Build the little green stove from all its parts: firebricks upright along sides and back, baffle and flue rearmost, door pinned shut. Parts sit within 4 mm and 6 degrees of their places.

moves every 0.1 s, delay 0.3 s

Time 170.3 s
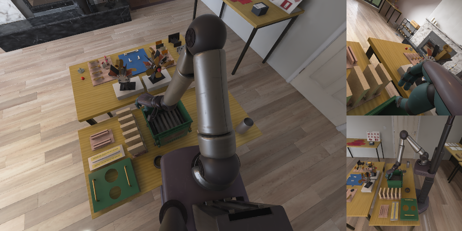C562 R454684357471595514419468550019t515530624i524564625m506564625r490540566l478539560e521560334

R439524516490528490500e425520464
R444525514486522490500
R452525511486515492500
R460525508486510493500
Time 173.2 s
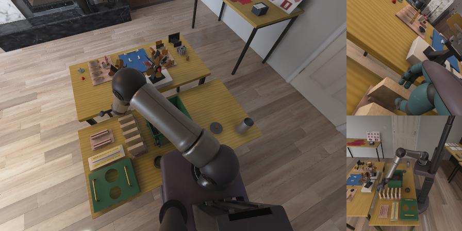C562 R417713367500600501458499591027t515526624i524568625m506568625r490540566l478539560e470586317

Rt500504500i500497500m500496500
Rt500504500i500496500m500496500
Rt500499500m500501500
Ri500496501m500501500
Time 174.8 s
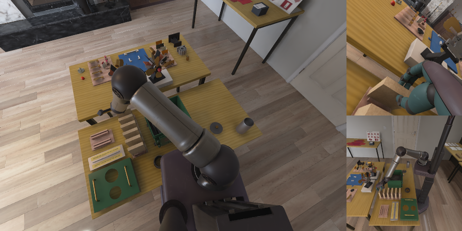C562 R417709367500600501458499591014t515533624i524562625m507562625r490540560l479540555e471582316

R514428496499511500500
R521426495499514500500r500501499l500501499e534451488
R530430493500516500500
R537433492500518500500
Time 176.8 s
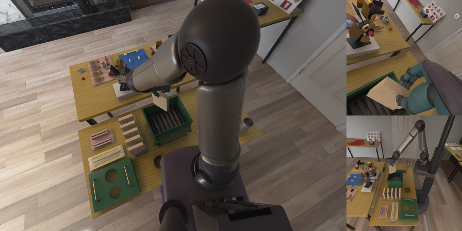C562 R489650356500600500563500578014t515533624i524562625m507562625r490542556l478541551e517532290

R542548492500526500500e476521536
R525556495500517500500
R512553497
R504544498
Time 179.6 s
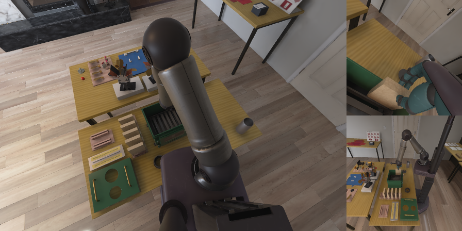C562 R520689353502600500591498542014t515533624i524562625m507562625r490543556l478541551e497553316

hold
hold
R501498499t501515495i499492497m499491496
R501497499t500506499i500497499m500496499
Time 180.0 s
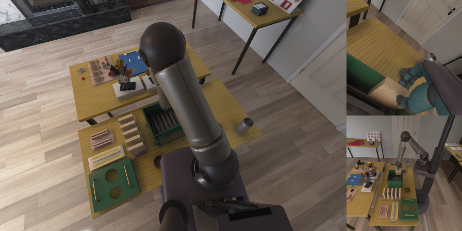C562 R520692353502600500591498542014t515533624i524562625m507562625r490543556l478541551e495556317

R501491499t500499500i500501500m500501500
R501482499500499501500t500498500i500503500m500503500
R498472499500496501500t500496499i500505500m500505499
R493466499500491501500m500504500
R477467500500483500500t500496500r500500503l500499501
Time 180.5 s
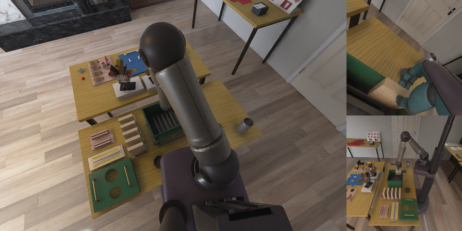C562 R520692353502600500591498542016t514531625i524562625m507563625r490543556l478541551e496555317

R459471501500474500500r500498506l501498505
R443480501500469500500r500499504l501499504
R434488501500468500500t501499500r500498505l501499503e489494480
R429496502500468500500l500500502
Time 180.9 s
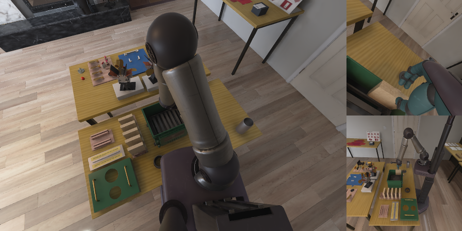C562 R517683353501600500587499549025t514527624i524567625m507567625r490543557l478541551e501547311

R427501502500469501500r500498503
R427505502500470501500i500501500r500500502l500500502
R428508501500471501500r500500502
R428511501500472501500l501500502
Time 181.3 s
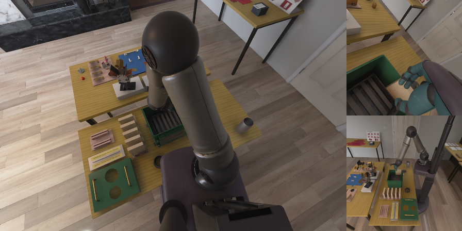C562 R499678354502600500567499574026t515526624i524567625m507567625r490541563l478539556e499544305

R428513501500472501500e473518501
R429516501500472501500
R429518501500471501500l500500501
R430521501500471501500
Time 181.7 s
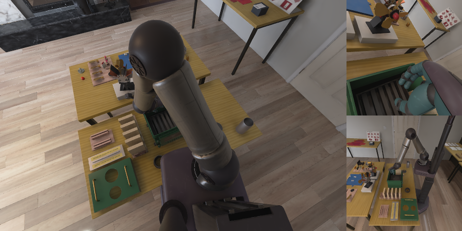C562 R473681355501600500537499593027t515526624i524568625m507567625r490540566l478539558e491549304

R431523501500471501500
R433527502500472501500
R436531502500471501500
R442537501500471501500
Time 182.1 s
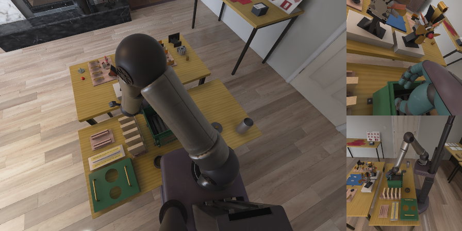C562 R453686355501600500510500599027t515526624i524568625m507567625r490540566l478539559e485555305

R450540501500473501500
R464538500500477501500
R478532500500483501500
R490521500
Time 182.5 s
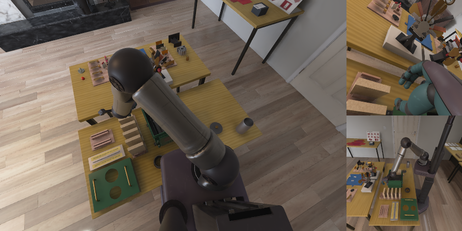C562 R433695355501600500479500598027t515526624i524568625m507567625r490540566l478539559e477565309

R497511500501495501500
hold
hold
R501500499500500500500
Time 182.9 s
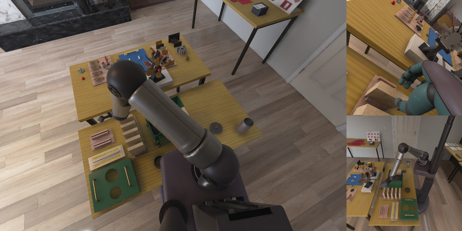C562 R423706355500600500459500591027t515526624i524568625m507567625r490540566l478539559e472575312

hold
hold
hold
R502505499
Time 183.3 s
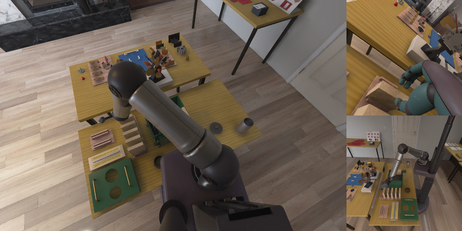C562 R423707356500600500457500590027t515526624i524568625m507567625r490540566l478539559e472576313

R502512499
R502517499
R501517500
R501512500
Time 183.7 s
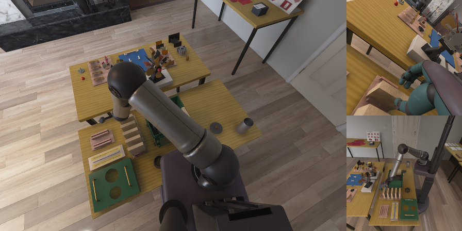C562 R423708356500600500457500590027t515526624i524568625m507567625r490540566l478539559e471577313

hold
hold
hold
hold
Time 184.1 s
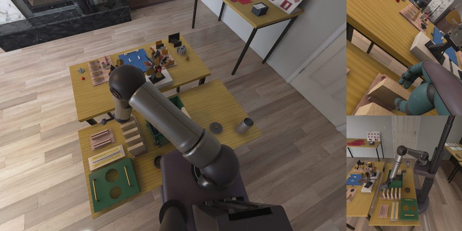C562 R423713356500600500457500590027t515526624i524568625m507567625r490540566l478539559e470581314

Rt500504500i500496500m500495500
hold
Rt500504500i500496500m500495500
Rt500503500i500496500m500495500
Rt500503500i500496500m500495500
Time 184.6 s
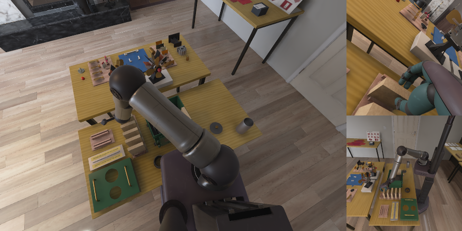C562 R423713356500600500457500591023t515528624i524566625m507565625r490540566l478539559e470582315

Rt500498500i500496500m499500500
Ri500495500
Rt500505499i499499500m500496499
Rt501514497i499497499m500492498r500500498l501500498
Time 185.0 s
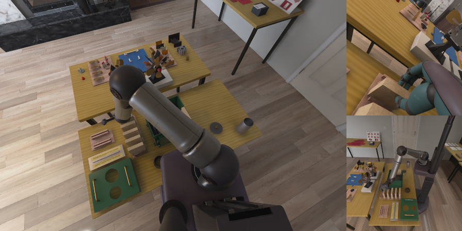C562 R423713356500600500457500591017t515529624i524562625m507561626r490540566l478539559e470581315

Rt502521494i498494497m500490496r500500497
R502499499t502521493i499492496m499489495l501500497
R502493499i499490497m499488495r500500497
R502485499r500500497l501500498
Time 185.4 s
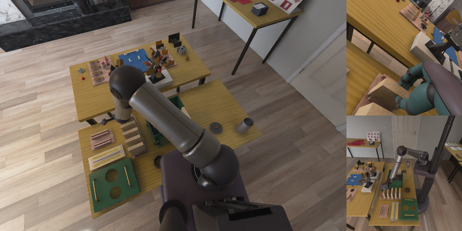C562 R423713356500600500457500591015t515530624i524561626m507560626r490540565l479539558e470581315

R501477499i498491497l500500498
R502471499501498501500r500500497l500500498
R506463497504493502500
R512458495509486504500r500501497l500501498
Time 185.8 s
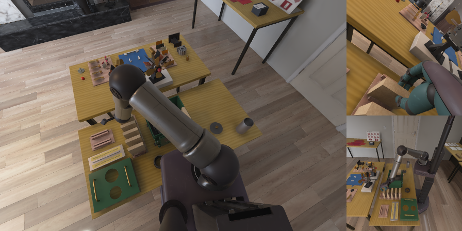C562 R423712355500600500458500591014t516531624i524560625m506560626r490540561l479540555e471580314

R519455492514481508500
R524456489518478512500
R528457486520476516500t501520493r500501498l500501498
R532456483521473520500
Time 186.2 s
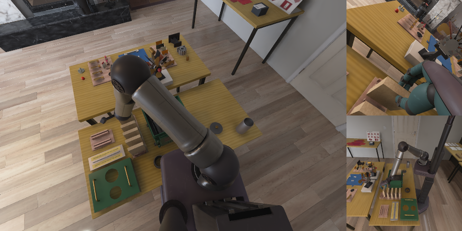C562 R425701355498600506450494587014t516531624i523560625m506560626r490540558l478540553e475572314

R538454480520470522500
R544451478517467523500i499491497m499488494r499502499
R549450476513464521500
R553450476508462516500
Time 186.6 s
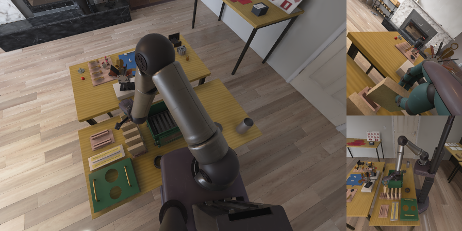C562 R433688353479595524434468568014t516531624i523560625m506560626r490541556l478541551e490565323

R555452476502460508500
R556456477498460497500
R554462479497461486500t500519494
R550470482498464476500
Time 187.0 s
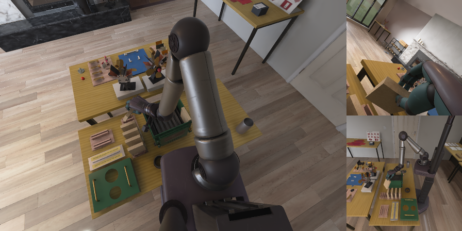C562 R448670345448583520422445530014t516531624i524561625m506560626r489543556l478541551e517557330

R544478486500467470500
R539485489503469467500
R533493491505471467500
R528504492508471469500
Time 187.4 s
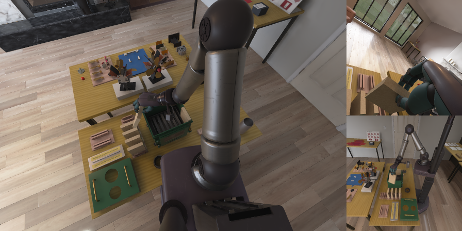C562 R461661339456590500410456501014t515531624i523561625m506560626r489543556l478541551e527546320

R521520494508475475500
R514538497506482484500
R507548500
R504546500502495497500
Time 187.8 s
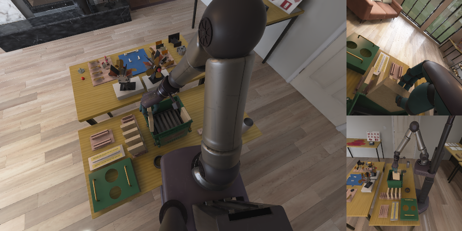C562 R473660335489599496406489469014t515531624i523560625m506560626r489543556l478541551e524538307

R502535500501498499500
hold
R501508499
hold
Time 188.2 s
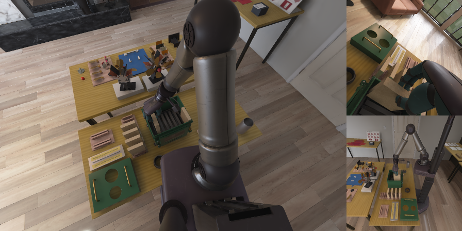C562 R476675334500600499410500457014t515531624i523560625m506559626r489543556l478541551e518545316

hold
hold
R499498494500498501500
R496499488500496501500
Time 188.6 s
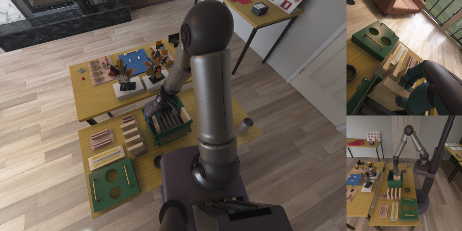C562 R475678334500600500410500457014t515531624i523560625m506559626r489543556l478541551e518546318

R492501486
R489504487
R489507491500499501500
R491510493
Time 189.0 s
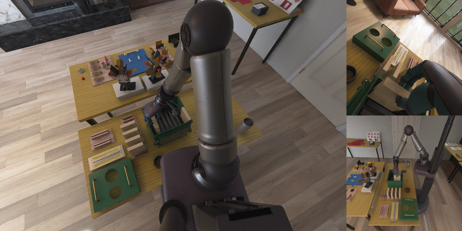C562 R475678333500600500411500455014t515531624i523560625m506559626r489543556l478541551e517546318

R495512496
R498514498
R500514499
R500515499
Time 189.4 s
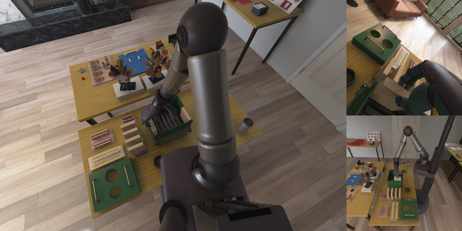C562 R471681330499600500411499454014t515531624i523560625m506559626r489543556l478541551e515548321

R501516499
R501516499
R501516499
R501515499
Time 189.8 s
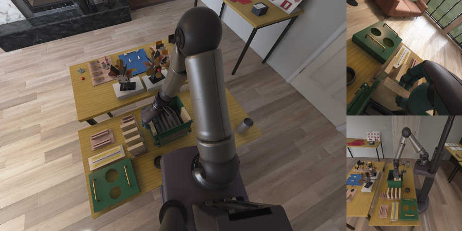C562 R471686330499600500411499454014t515531624i523560625m506559626r489543556l478541551e515551324

R501511499
hold
hold
hold
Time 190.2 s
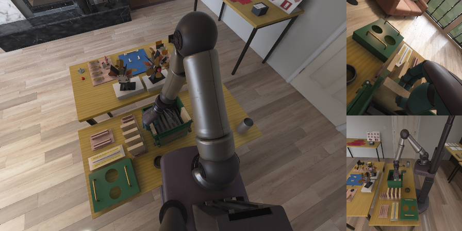C562 R471691330499600499411499454014t515531624i523560625m506559626r489543556l478541551e514556328

hold
R501500499t500510497i500496499m500494497
R501498499t500501500i500500501m500499500
R501492499t500498500i500502500m500502500
R501484499500501499500t500496500i500504500m500505500
R501476499500504500500t500495499i500507499m500509499r500499502l500499501
R500472499500510501500t500496500r501497503l501498505
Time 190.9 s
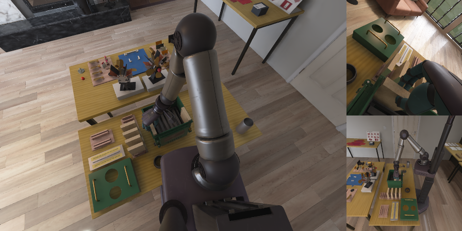C562 R470692330499600500411499454015t515530625i524561626m506559625r489543556l478541551e514557329

R497474501499520504500t500499500m500504500r500499505l500499504
R494479502498528506500r500499503
R490486503498534510500m500499500r500501505l501499504
R488492504498536512500t500501500r500499505l501499504
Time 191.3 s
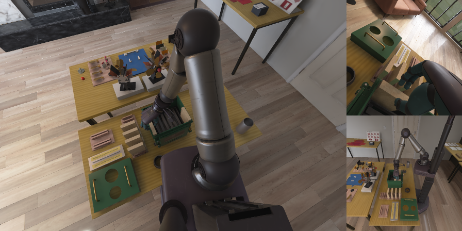C562 R470687330499600500410499457028t515525624i524567625m506568625r490542557l478540552e515552325

R486496504499536513500r500499505l501499504e511506509
R485500505500535513500r500500502e491508506
R482503506502536513500r500500501
R478506507504537513500
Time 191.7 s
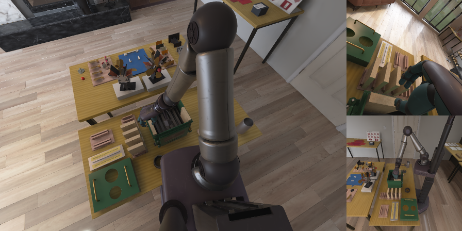C562 R467681331490599499401490488028t515525624i524568625m506568625r490541563l479539558e522549323

R475509509505539511500e443521501
R472512511506541509500e433526497
R467516513505542505500
R461520514503542501500
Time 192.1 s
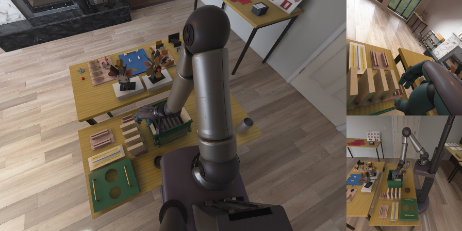C562 R460681332476597505406475525027t515526624i524568625m506568625r490540566l479539560e517552325

R455526515498540496500
R450532516491537491500
R448538516484531488500
R450542515479524487500e462524486
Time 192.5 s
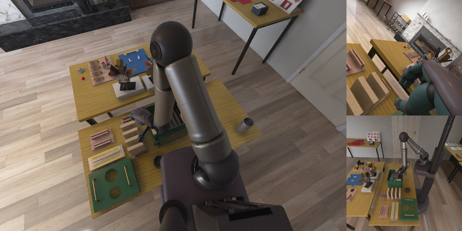C562 R448686338476595522431468564027t515526624i524568625m506568625r490540566l479539560e493562322

R459540511479516490500
R471534507484509493500
R483523503490505497500
R493513501
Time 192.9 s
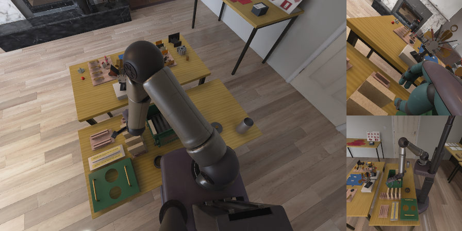C562 R436697343493599515451484585027t515526624i524568625m506568625r490540566l479539560e482567317

hold
R500501499500500500500
hold
hold
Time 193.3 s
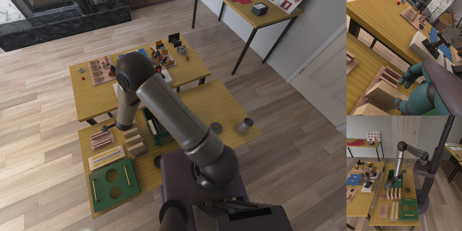C562 R429707344500600501458500591027t515526624i524568625m506568625r490540566l479539560e477574317

R501500499
R501505499
R501512499
R501516499
R501517499
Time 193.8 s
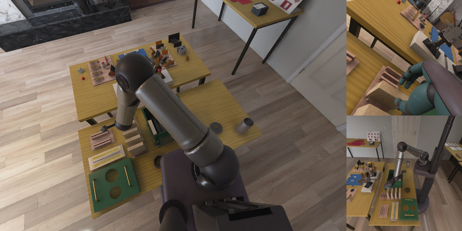C562 R428707344500600500458500591027t515526624i524568625m506568625r490540566l479539560e476574317

R501512499
R501506500
hold
hold
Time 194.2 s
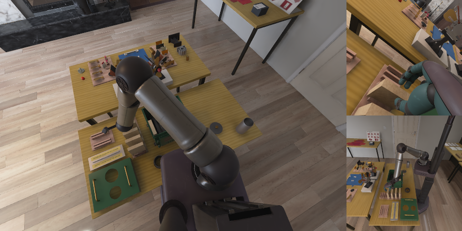C562 R428712343500600500458500591027t515526624i524568625m506568625r490540566l479539560e475578318

hold
Rt500505500i500496500m500495500
hold
Rt500505500i500496500m500495500
Rt500504500i500496500m500495500
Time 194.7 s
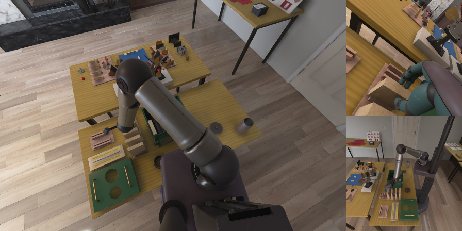C562 R428713344500600500458500591027t515526624i524568625m506568625r490540566l479539560e475579319

Rt500499500i500496500m500495500
Ri500496501m500500499
Ri500496500m500501499
Ri500495500
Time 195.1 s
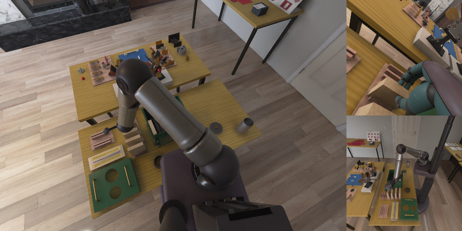C562 R428713344500600500458500591017t515530625i524563625m506562626r490540566l479539560e475579319

Rt500509498i499497498m500496499l500501499
Rt501517496i499494498m500492498r500500497l501500498
R501499499t502523492i498491496m499490496l501500497
R501492499t502520493r500500497l501500497
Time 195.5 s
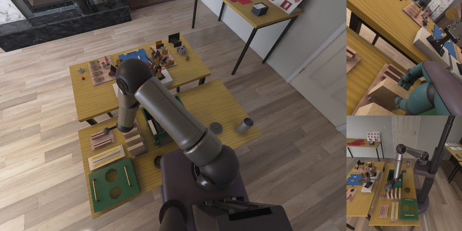C562 R428713344500600501458500591018t515528625i524559626m506562625r490540566l479539560e475579319

R501485499i498489496m499489496r500500497
R501478499r500500497l501500498
R501472499m500490496r500500497l500500498
R501462499
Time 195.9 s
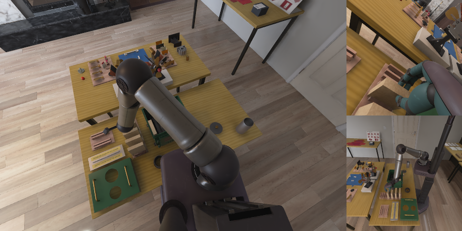C562 R428713344500600500458500591014t515531624i524560625m506560625r490540563l479539557e475579319

R501452499r500501497l500500498
R501439500
R502431500500501500500
R504426500500504500500r500501498l500501499
